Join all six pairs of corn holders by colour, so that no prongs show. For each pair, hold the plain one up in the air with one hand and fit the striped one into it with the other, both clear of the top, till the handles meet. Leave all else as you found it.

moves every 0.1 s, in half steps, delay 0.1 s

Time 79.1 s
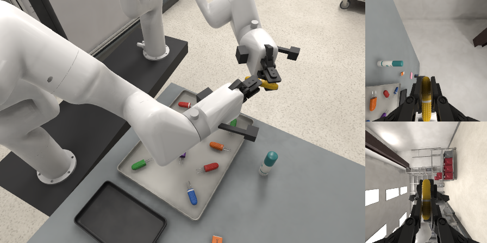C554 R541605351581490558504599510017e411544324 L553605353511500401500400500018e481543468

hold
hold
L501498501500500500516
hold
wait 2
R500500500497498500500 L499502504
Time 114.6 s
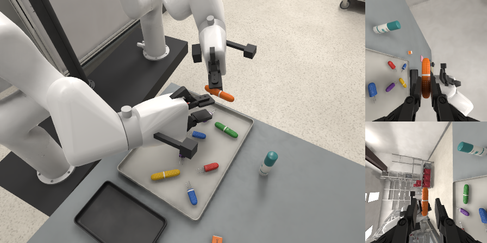C554 R510604332586522546491595471034e378544354 L519606350498523403477405478017e464540477

R469510480465478501500 L504512482530510473500
R470510484463478503500 L506510483530510473500
R470510481465476504500 L503514480530510470500
R469512483465476504500 L504518484528510472500
R469512480466476503500 L506522486526512472500
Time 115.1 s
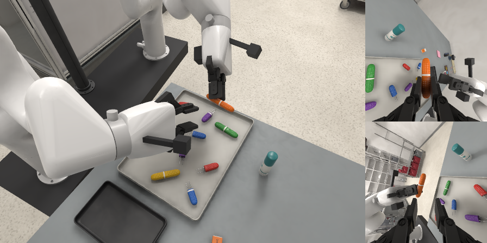C554 R502607327576539552498582442034e377544355 L520609346498547412453422459017e468541473

R470512484466476503500 L503524489524514470500
R469514480467474501500 L504530490524516470500
R469516483469472500500 L501532493524516470500
R468516481470472501500 L501532493524516470500
R468516481470472501500 L501534493524516470500
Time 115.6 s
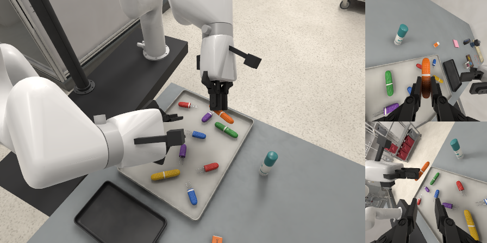C554 R493610323563555555513562423034e378544355 L521617343501565424429447453017e472542469

R469516480469472500500 L507536493521516470500
R469516483469472500500 L504538493521518470500
R469516483469472500500 L504540493520520469500
R468514481470470498500 L503542492519520468500
R469512480472470497500e504500507 L504546493516520468500
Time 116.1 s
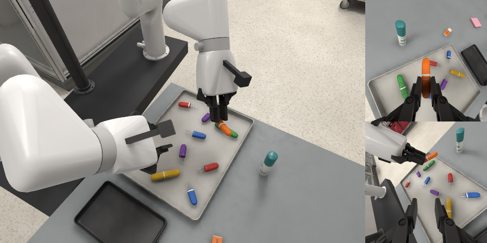C554 R485614318550569552534540415034e378544355 L522626341509577436412477459017e477543464

R469512483473470496500 L504544493516520468500
R470512484472470494500 L506544492517518469500
R468514481472470494500 L506548492516518470500
R469512480473468493500 L503552494513516476500
R470512481475470494500 L501552496510512482500
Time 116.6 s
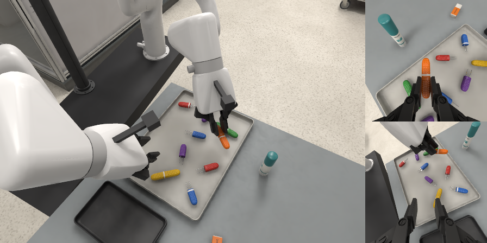C554 R477617313541578546557517420034e377545357 L523638340520581445404505472017e479546456

R473510484476472496500 L501548499506506489500
R477506489479478496500 L500540500
R485506490486484497500 L503526500
R490504493492490497500 L500516500500500500517
hold
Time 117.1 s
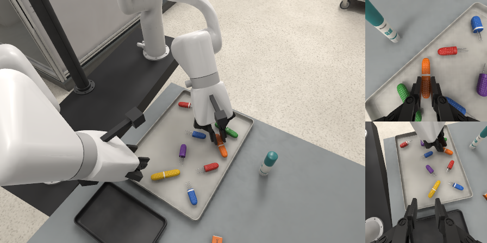C554 R472619310537584540571503430034e375546358 L523647339523581446404511475021e479549451

R497500500497498500500
L499500499
hold
hold
hold
L497492506
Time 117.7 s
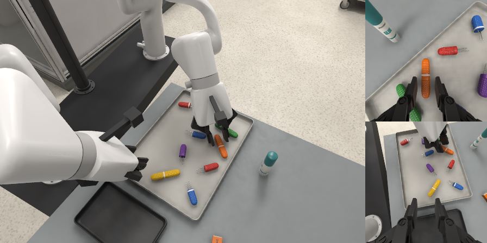C554 R472619310536584540572502430034e374546359 L523647339523581446404511475035e479549451

L493482513501502499500
L483466517500506500500
L470458515500510503500
L458454508500518506500
R500502500499498499500 L443456497501526507500
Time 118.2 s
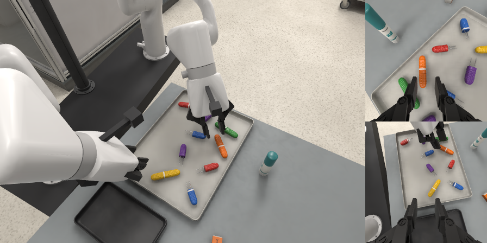C554 R472619310536584540572502430034e374546359 L518639342518581445402509482035e478545459

L434472490501532510500
R500502500497498500500 L431486484501532510500
L436502484501530510500
L444508485500528508500
L462510490500520506500
